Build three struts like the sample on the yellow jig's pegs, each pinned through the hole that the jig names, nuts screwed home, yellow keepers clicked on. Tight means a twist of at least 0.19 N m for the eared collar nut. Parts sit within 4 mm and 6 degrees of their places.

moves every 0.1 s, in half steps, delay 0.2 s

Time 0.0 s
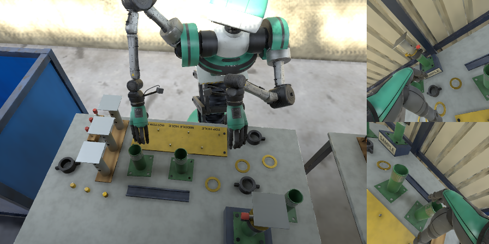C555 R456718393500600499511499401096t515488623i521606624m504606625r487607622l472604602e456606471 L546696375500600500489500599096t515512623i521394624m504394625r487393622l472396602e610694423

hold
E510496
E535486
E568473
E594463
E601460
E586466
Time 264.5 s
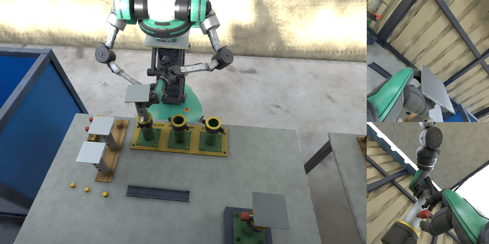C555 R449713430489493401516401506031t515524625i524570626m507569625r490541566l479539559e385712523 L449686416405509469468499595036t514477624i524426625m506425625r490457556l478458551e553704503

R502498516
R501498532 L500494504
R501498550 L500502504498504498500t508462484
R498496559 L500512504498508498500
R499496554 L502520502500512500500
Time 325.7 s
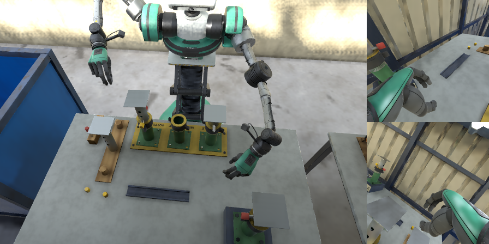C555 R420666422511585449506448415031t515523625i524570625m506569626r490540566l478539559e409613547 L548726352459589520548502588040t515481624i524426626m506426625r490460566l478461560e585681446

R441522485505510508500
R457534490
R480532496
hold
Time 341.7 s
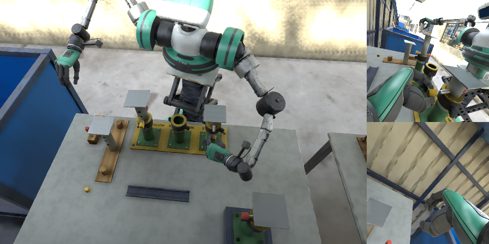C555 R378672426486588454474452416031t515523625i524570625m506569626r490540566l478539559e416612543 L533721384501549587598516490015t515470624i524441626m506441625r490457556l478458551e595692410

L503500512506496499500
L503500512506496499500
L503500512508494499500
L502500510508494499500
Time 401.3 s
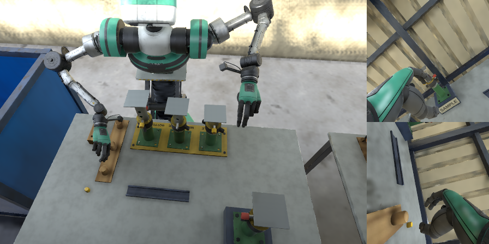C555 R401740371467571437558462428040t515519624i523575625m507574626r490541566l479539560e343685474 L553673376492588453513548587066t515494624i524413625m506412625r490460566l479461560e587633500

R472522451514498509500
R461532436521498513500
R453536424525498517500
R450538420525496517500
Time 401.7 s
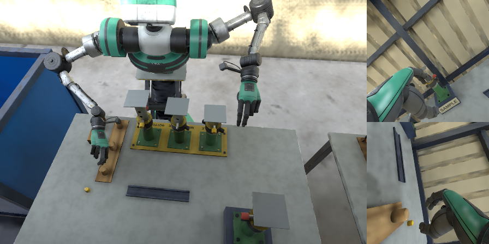C555 R397743365464573442560470426040t515519624i523575625m507574626r490541566l479539560e345686469 L553672376492588453513548587066t515494624i524413625m506412625r490460566l479461560e587633500

R450536422523496517500
R453532428521498515500
R465524444517498511500
R476516463512498507500
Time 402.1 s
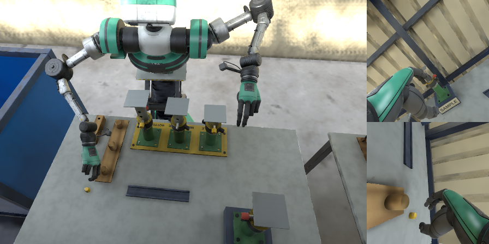C555 R387751350457578454564491424040t515519624i523575625m507574626r490541566l479539560e351687456 L553672376492588453513548587066t515494624i524413625m506412625r490460566l479461560e587633500

R489508482
R496502494502500502500
hold
hold
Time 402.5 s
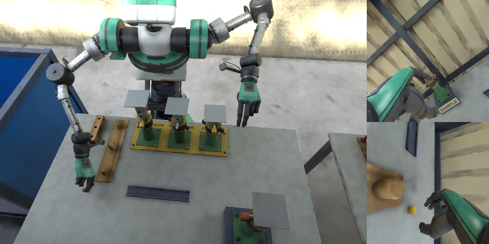C555 R382754343454579460565499424040t515519624i523575625m507574626r490541566l479539560e354686451 L553673376492588453513548587066t515494624i524413625m506412625r490460566l479461560e587633500

R500500500
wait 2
R502516498
R504530494e511508487
R504542492
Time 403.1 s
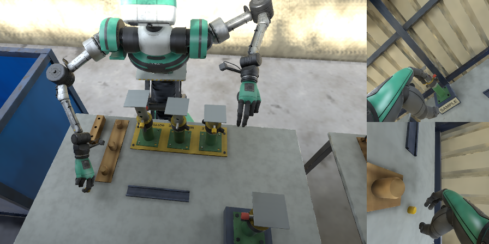C555 R382755343453579460565499424040t515519624i523575625m507574626r490541566l479539560e354686451 L553672376492588453513548587066t515494624i524413625m506412625r490460566l479461560e587633500

R502538492
R502538498
R500528500
R500518502
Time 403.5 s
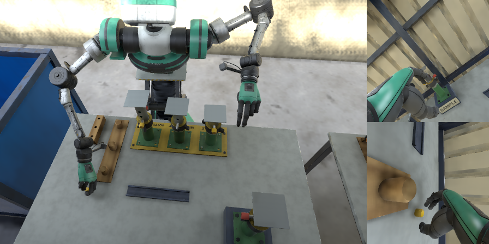C555 R383763341453579460565500424040t515519624i523575625m507574626r490541566l479539560e357690449 L553673376492588453513548587066t515494624i524413625m506412625r490460566l479461560e587633500

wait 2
Rt500503500i500497500m500497500
Rt500505500i500495500m500494500
hold
Rt500504500i500495500m500494500
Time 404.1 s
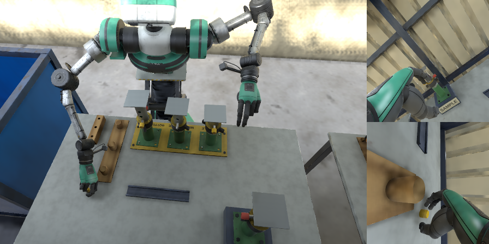C555 R383765342453579460565499424038t515521624i523573625m507573626r490541566l479539560e358691449 L553672376492588453513548587066t515494624i524413625m506412625r490460566l479461560e587633500

Rt500503500i501495500m500494500
Rt500503500i501495500m500494500
Rt500503500i500495500m500494500
Rt500504500i500495500m500494500
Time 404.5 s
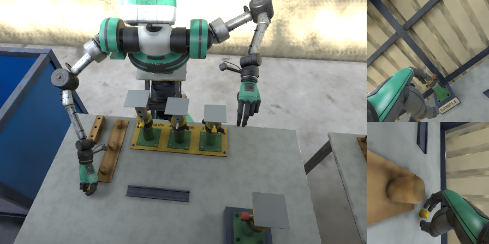C555 R383765342453579460565499424026t515525624i524567625m507565626r490541566l479539560e358691449 L553672376492588453513548587066t515494624i524413625m506412625r490460566l479461560e587633500

Rt500504500i500495500m500494500
Rt500504500i500495500m500494500
Rt500499500i500494500m500499499
Rt500505499i500498499m499497498
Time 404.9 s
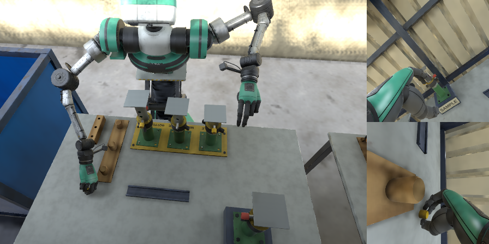C555 R383765342453579460565499424017t515528624i524563626m507559626r490541566l479539560e358691449 L553672376492588453513548587066t515494624i524413625m506412625r490460566l479461560e587633500

Rt501512497i499496498m499495497r500500498l500500498
Rt502519494i499494497m499492496r500500497l501500497
hold
Rt501512497i499494498m500494498r500500497l501501497
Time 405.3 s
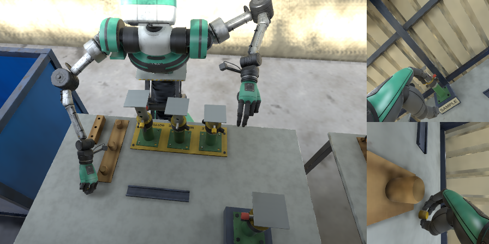C555 R383765342453579460565499424015t515529624i524561625m506557625r490541565l479539559e358691449 L553673376492588453513548587066t515494624i524413625m506412625r490460566l479461560e587633500

Rt501512497i499493498r500500497
Rt502514496i499492497m500493497l500500498
Rt501511497i499494498m500494498r500500497l500500498
Rt501513496i499493498m500494497l500500498
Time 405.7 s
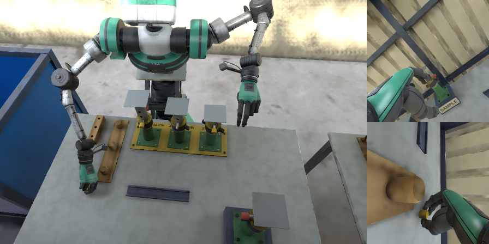C555 R383765342453579460565499424014t515530624i524561625m506557625r490541561l479540556e358691449 L553672376492588453513548587066t515494624i524413625m506412625r490460566l479461560e587633500

R500492500t501512497i499494499m500495498r500501497l500501498
R500474500l500501498
R506452502506498498500i499494498l500501498
R516434505514494493500r499501498
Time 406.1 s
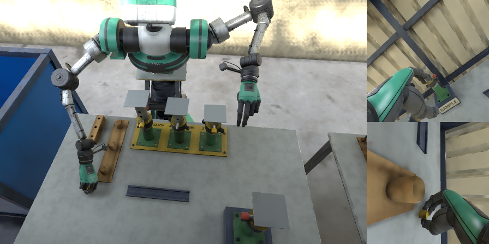C555 R383764342453579460565500424014t515530624i524561625m507557625r491541558l479540553e357690449 L553673376492588453513548587066t515494624i524413625m506412625r490460566l479461560e587633500

R535426514521490487500l500501499
R549424522527488483500t502514496i498493498m499493497r499501499
R565430529531484481500t502516495i498492497r500501499
R574438533535484478500t502517495m499492497
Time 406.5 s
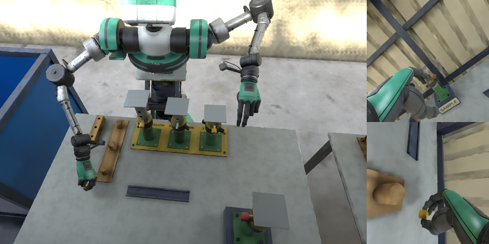C555 R388752344460585466568503427014t515530624i524561625m507557625r490542556l478542551e354681448 L553672376492588453513548587066t515494624i524413625m506412625r490460566l479461560e587633500

R580446534535484478500i499491497
R584450534535484478500
R586454534533484478500
R588458534533484478500e527490469
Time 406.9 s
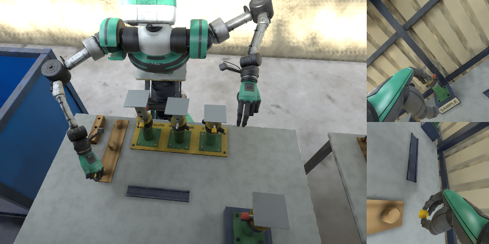C555 R403740351476595483577508436013t515530624i524561625m506556626r490543556l478542551e356676444 L553672376492588453513548587066t515494624i524413625m506412625r490460566l479461560e587633500

R588464536533484478500e530492465
R590466536535484478500
R590470538535486480500
R590470536533486480500
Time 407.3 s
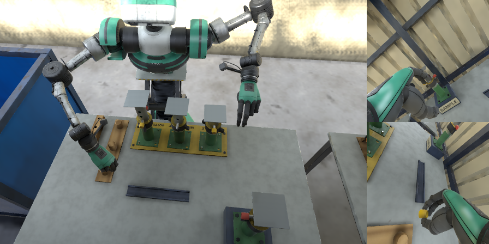C555 R421733359491600503585509447012t515531624i524561625m506555625r490543556l478542551e361675438 L553673376492588453513548587066t515494624i524413625m506412625r490460566l479461560e587633500

R590476536533484480500t503514496m500496498
R592478536533484478500t502510497i498492498m500498499
R592480538533484478500e555512467
R592480538533486478500e557512469
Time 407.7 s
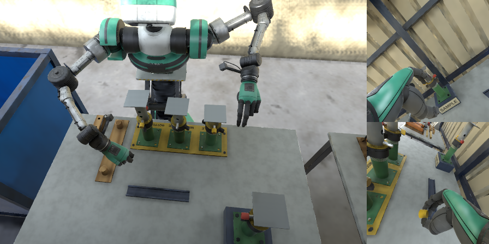C555 R440727367503597526591508459012t515531624i524561625m506555625r490543556l478542551e371677431 L553672376492588453513548587066t515494624i524413625m506412625r490460566l479461560e587633500

R592482536531486481500e561514471
R594486536531486481500e569522473
R594488538533484478500e573524475
R594490538533484478500e579524478
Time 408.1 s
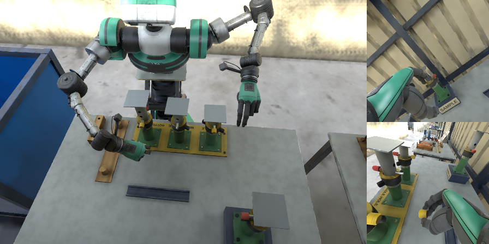C555 R459723375512587547595502470012t514531624i524562626m506555625r490543556l478542551e383680425 L553673376492588453513548587066t515494624i524413625m506412625r490460566l479461560e587633500

R592494536531484481500e583524482
R590492534531486481500e588522488
R575496531527488483500
R553498522519492487500
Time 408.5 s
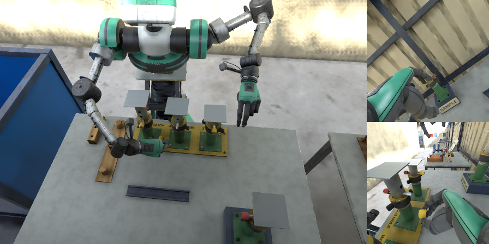C555 R478721383518572567598494481012t515531624i524561626m506556625r490543556l478542551e400685421 L553673376492588453513548587066t515494624i524413625m506412625r490460566l479461560e587633500

R531500513512494493500
R514498505506498496500
hold
hold
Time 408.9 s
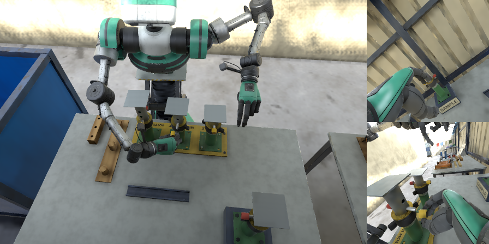C555 R488720387519561577598488485012t515531624i524561626m506556625r490543556l478542551e410687421 L553672376492588453513548587066t515494624i524413625m506412625r490460566l479461560e587633500

hold
R500502504500502500500
R502504508500506500500
R502504510502508500500
